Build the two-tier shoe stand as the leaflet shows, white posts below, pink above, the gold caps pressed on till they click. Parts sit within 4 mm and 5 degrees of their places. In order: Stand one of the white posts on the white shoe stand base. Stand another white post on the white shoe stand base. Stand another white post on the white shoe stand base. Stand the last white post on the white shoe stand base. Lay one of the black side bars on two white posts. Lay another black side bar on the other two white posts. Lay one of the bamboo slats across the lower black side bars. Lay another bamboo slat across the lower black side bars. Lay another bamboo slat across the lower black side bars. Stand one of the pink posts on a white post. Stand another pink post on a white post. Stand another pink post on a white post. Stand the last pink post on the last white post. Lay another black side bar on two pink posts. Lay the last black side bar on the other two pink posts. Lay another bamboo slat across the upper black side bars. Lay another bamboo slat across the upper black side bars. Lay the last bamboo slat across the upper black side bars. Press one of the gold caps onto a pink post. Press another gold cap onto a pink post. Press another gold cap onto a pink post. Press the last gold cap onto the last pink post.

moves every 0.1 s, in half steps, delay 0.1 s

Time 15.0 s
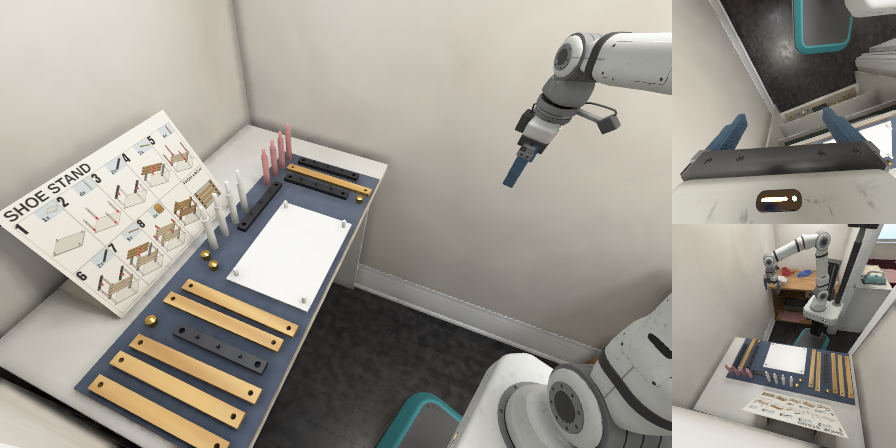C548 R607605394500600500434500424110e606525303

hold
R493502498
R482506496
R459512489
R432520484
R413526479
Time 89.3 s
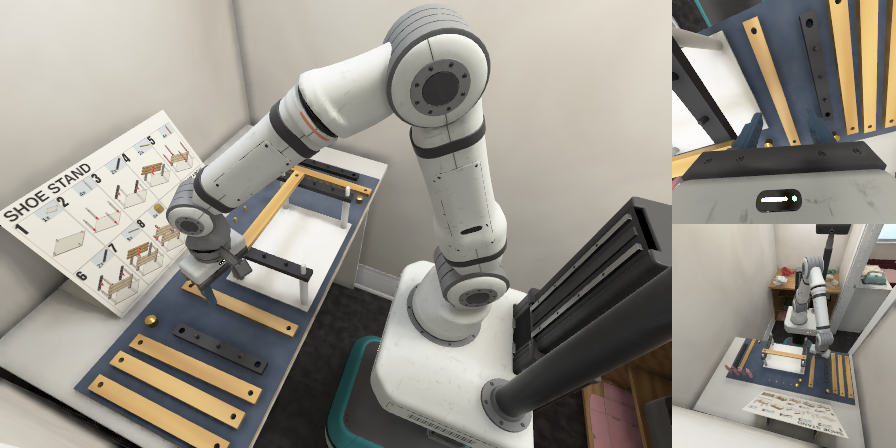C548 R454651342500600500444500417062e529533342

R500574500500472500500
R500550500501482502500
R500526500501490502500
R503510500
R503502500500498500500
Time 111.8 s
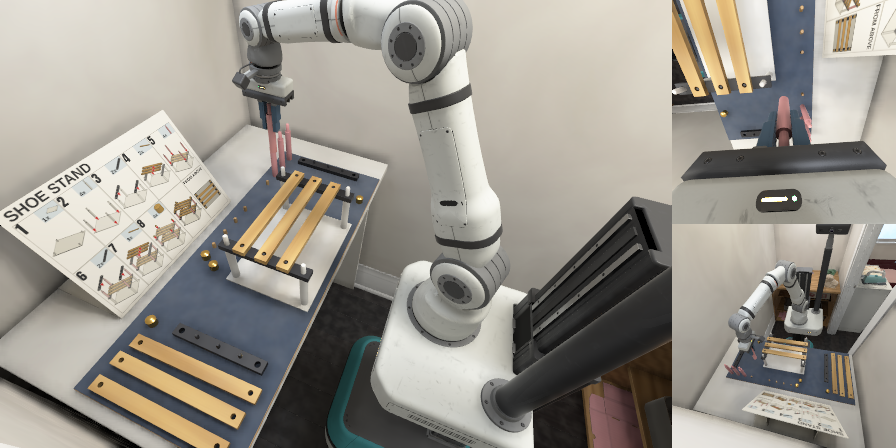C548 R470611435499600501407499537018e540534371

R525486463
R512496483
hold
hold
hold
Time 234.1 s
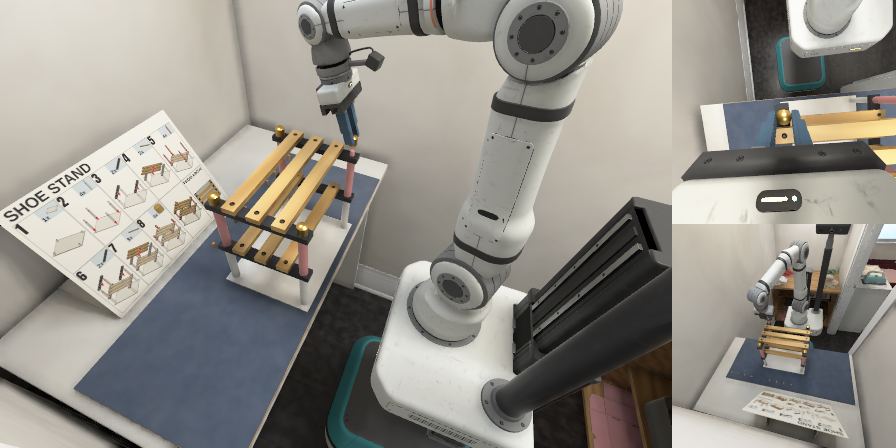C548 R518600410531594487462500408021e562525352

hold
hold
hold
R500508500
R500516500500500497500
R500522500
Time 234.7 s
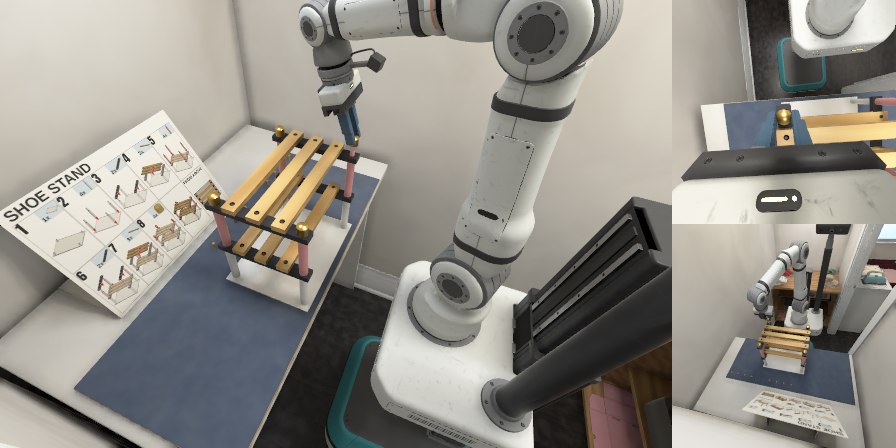C548 R518602410532594487463500407021e562525352

R498522501
R500522500
R501522502
R500522500
R500522500
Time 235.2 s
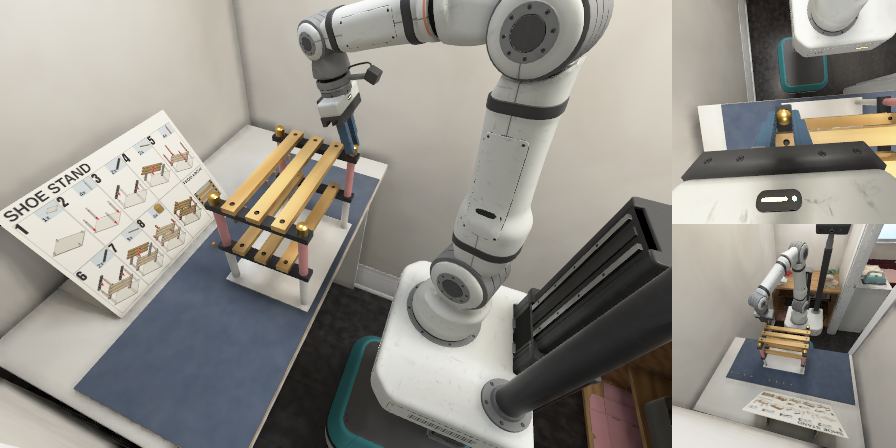C548 R518608410533594488463501407021e560525354

R500520500
R500526500
R498528501
hold
hold
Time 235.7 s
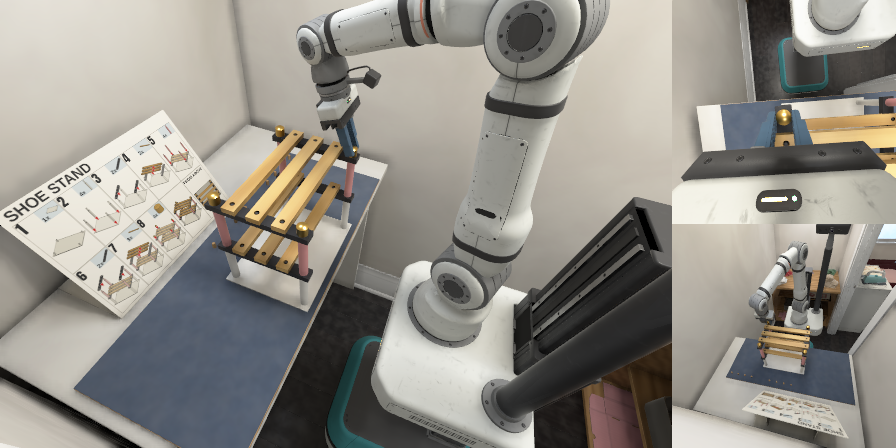C548 R518608410533594488463501407021e560525354

hold
R500514500
R500506500
R501498502
R501492502
R500490500
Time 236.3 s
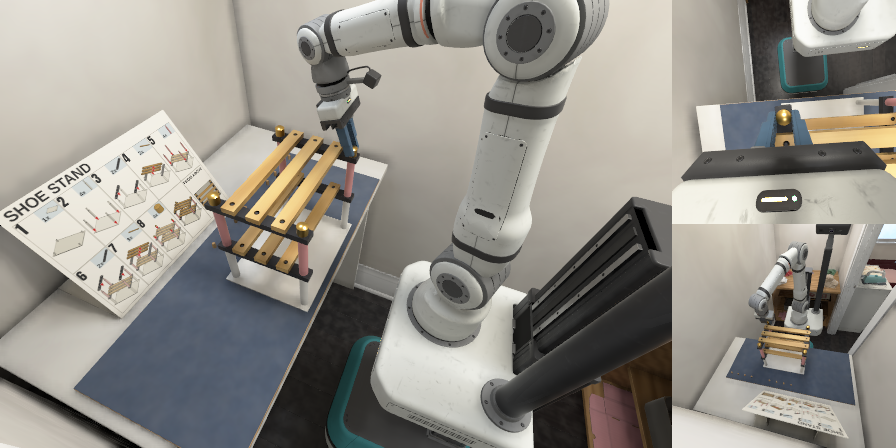C548 R518608411533594487463501407021e560525354

hold
hold
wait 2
R500502500
R500506500
R500506500
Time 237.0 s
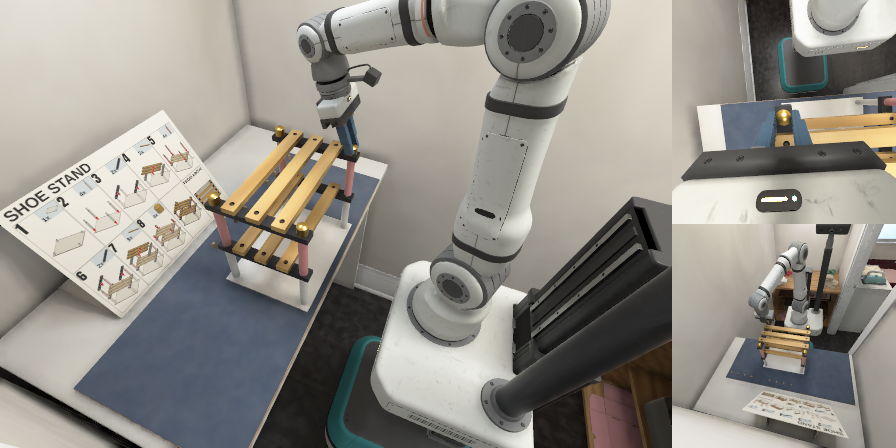C548 R518608410533594488463501407021e560525354

R500504500500500500510
R500502500500500500508
hold
hold
R500498500
R500490500
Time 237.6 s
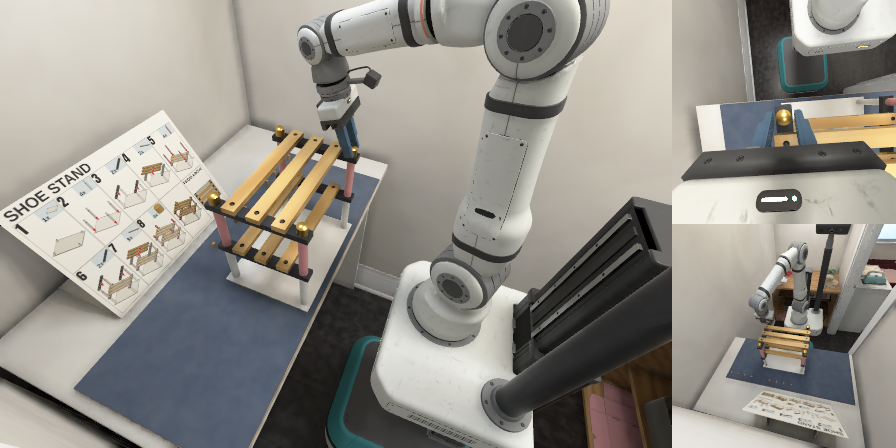C548 R518609410533594488463501407029e560525354

R500476500
R500452500
R502432499500500500540
R503412500500500500540
R505404504500500500540
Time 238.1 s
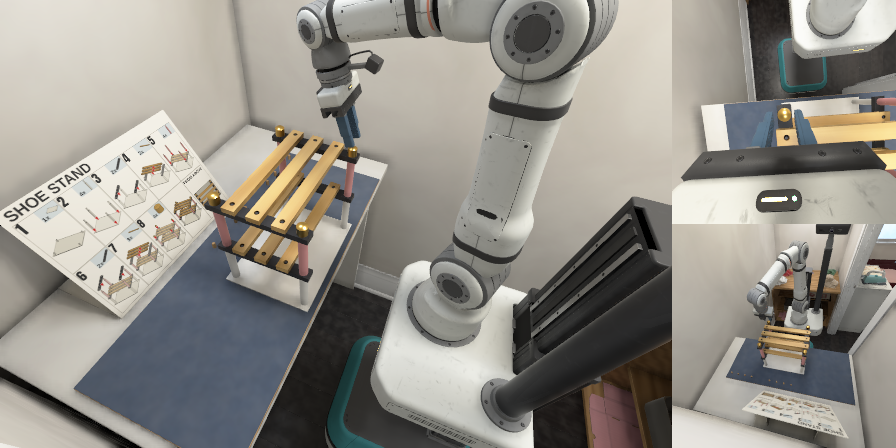C548 R518597410532594488463501407034e563525351

R515410509499500498540
R524426514499500498540
R537456522500500500534
R548486529
R553516532
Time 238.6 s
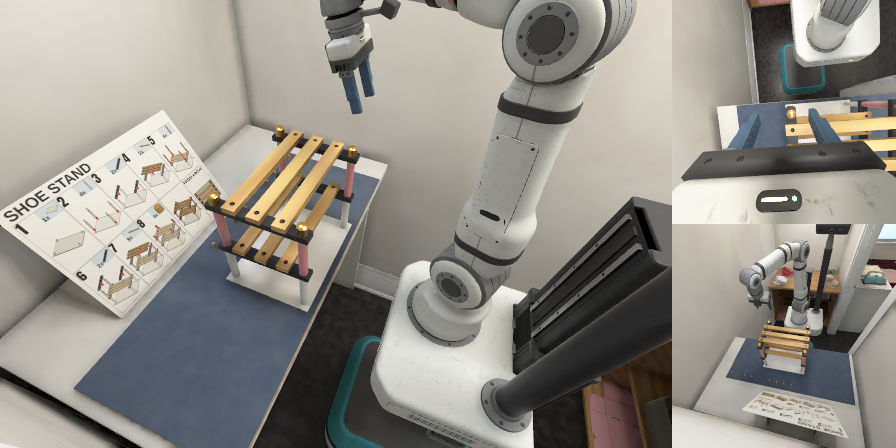C548 R524580414532594488463501407079e565524350

R551534533
R538532523
R524522514
R511510507
hold
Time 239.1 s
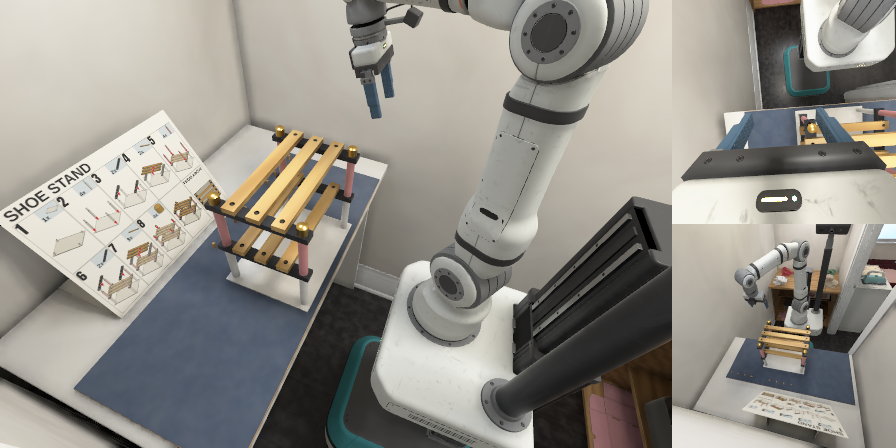C548 R534586420532594488462501407090e566524350

hold
R500500500
hold
hold
hold
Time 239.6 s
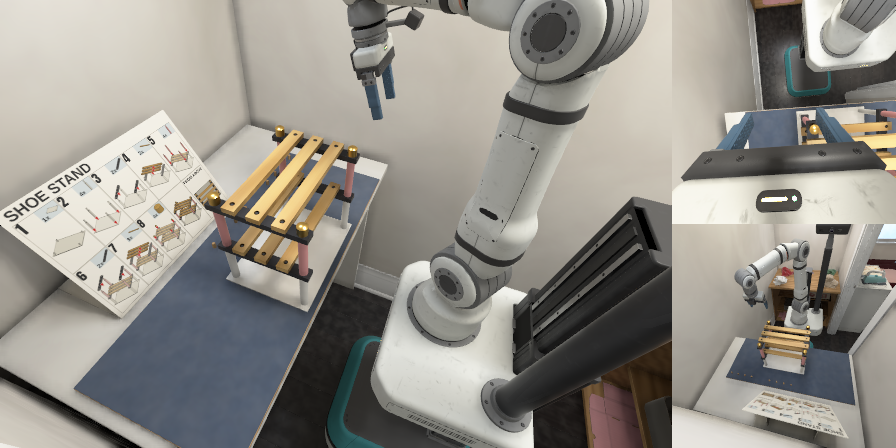C548 R534586420532594488463501407090e566524350

hold
hold
hold
hold
hold
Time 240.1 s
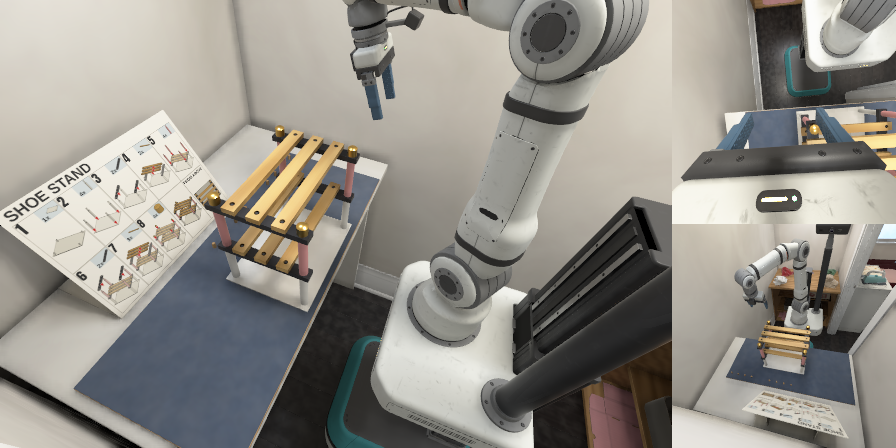C548 R534586420533594488463501407090e566524350

done
